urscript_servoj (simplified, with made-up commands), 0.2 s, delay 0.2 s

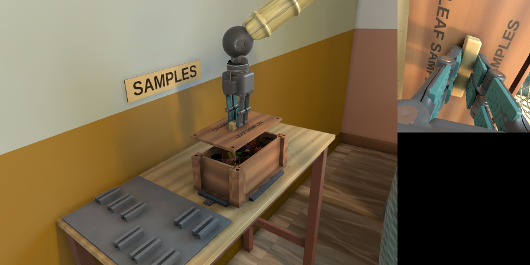R joints 147 29 30 115 -50 -56 -45, 661 -177 159, 2 -1 -100, -100 -3 -2, 18. Torso joints 505. Camera 125 539 507, 65 -65 -40, -73 -68 -6
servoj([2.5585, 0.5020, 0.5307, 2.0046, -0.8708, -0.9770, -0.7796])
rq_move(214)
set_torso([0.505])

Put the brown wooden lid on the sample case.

servoj([2.6098, 0.4540, 0.5516, 2.0999, -0.8926, -0.9190, -0.6568])
rq_move(232)
set_torso([0.506])
